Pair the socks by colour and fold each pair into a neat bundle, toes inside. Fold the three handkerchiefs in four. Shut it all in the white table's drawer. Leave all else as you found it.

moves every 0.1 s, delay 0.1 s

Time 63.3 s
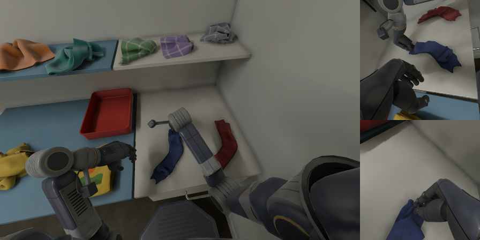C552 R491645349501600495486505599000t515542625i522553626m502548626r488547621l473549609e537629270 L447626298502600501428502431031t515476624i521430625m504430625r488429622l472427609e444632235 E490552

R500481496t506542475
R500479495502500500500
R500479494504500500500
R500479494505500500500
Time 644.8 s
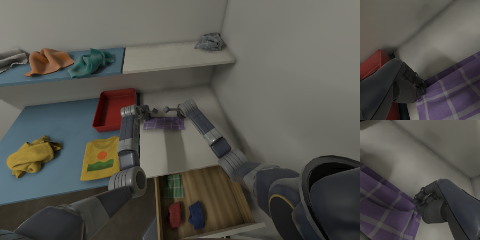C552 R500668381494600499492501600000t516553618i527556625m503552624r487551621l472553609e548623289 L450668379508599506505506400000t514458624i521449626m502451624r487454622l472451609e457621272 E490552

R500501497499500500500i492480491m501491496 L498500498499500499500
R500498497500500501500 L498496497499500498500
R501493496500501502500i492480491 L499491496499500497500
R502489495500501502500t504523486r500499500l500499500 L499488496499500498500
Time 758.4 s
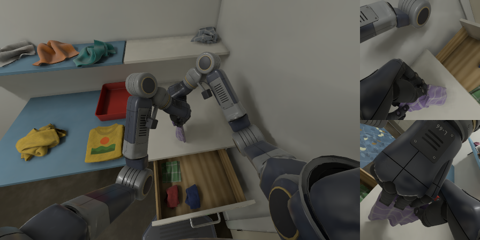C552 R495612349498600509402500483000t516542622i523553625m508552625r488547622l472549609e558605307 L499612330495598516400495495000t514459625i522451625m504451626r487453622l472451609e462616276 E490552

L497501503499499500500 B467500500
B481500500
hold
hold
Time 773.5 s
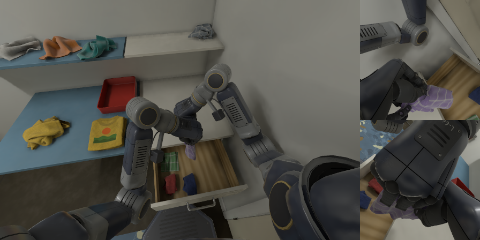C552 R507613331512599511402513484000t516542622i523553625m508552625r488547622l472549609e569609302 L510611311507598518400508496000t514459625i522451625m504451626r487453622l472452609e462624265 E490552

R498496513500501499500e513483509 L497496513500501499500e507492510
R498498519e511483509 L497498518
R499497525500501499500e507484509 L498499523500501500500
R503502490500500501500e500510492 L503502491500500500500
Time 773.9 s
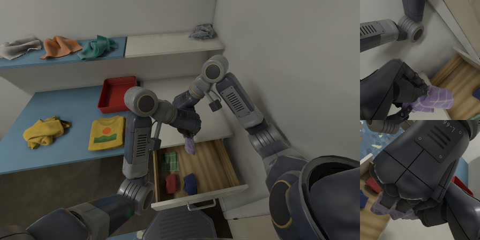C552 R505609338513599510402515485000t516542622i523553625m508552625r488547622l472549609e574601308 L509607318509598517401510497000t514459625i522451625m504451626r487453622l472452609e465621270 E490552

L504502480
R503503487500500501500e499512491
hold
hold
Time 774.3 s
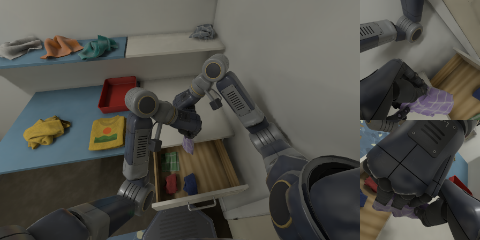C552 R505611336513599510402514486000t516542622i523553626m508552625r488547622l472549609e572604306 L509609316509598517400510498000t514459625i522451625m504451626r487453622l473452609e463623269 E490552

R500500499
hold
hold
hold
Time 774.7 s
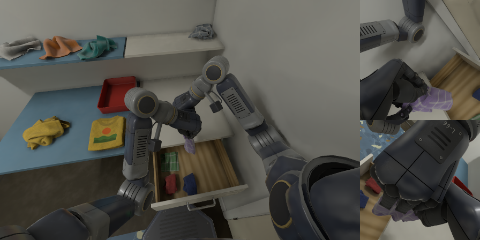C552 R506610335513599510402514485000t516542622i523553625m508552625r488547622l472549609e573603306 L510607316509598517400510498000t514459625i522451625m504451626r487453622l473452609e465621269 E490552

hold
hold
hold
hold
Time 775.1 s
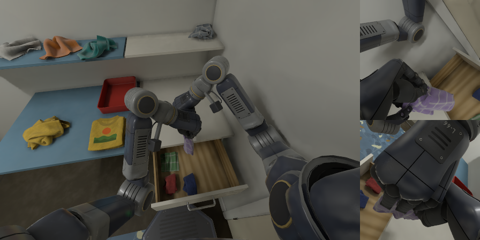C552 R506610335513599510402514485000t516542622i523553625m508552625r488547622l472549609e573603306 L509608316509598517401510497000t514459625i522451625m504451626r487453622l473452609e464621269 E490552

hold
hold
hold
hold
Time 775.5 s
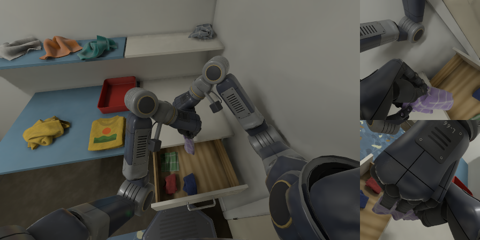C552 R506610335513599510402514485000t516542622i523553625m508552625r488547622l472549609e573603306 L509608316509598517400510497000t514459625i522451625m504451626r487453622l473452609e464621269 E490552

hold
hold
hold
hold
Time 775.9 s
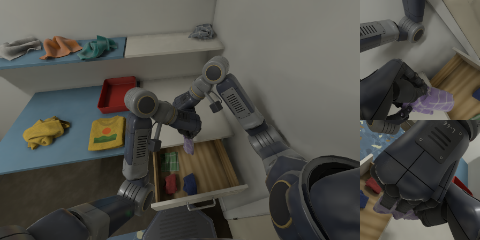C552 R506610335513599510402514485000t516542622i523553625m508552625r488547622l472549609e573603306 L509608316509598517400510497000t514459625i522451625m504451626r487453622l473452609e464621269 E490552

hold
hold
hold
hold
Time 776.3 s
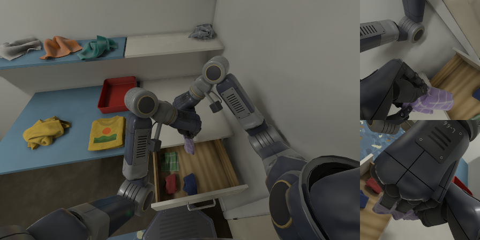C552 R506610335513599510402514485000t516542622i523553625m508552625r488547622l472549609e573603306 L509608316509598517400510497000t514459625i522451625m504451626r487453622l473452609e464621269 E490552

hold
Re493508496
Re484515494
Re481516493
Re481513494
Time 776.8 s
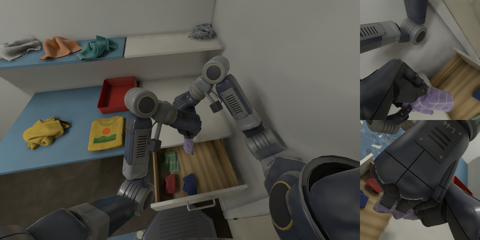C552 R506610335512599510402514485000t516542622i523553625m508552625r488547622l472549609e568606305 L509608316509598517400509498000t514459625i522451625m504451626r487453622l473452609e464621269 E490552

hold
Re496504497
hold
hold
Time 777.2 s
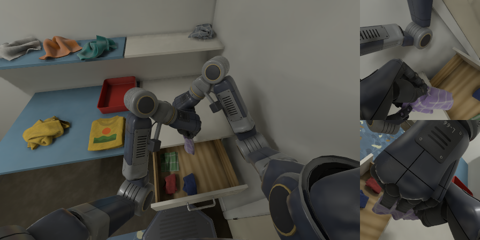C552 R506610335513599510402514485000t516542622i523553625m508552625r488547622l472549609e563610304 L509607316509598517400510497000t514459625i522451625m504451626r487453622l473452609e464621269 E490552

hold
hold
hold
hold
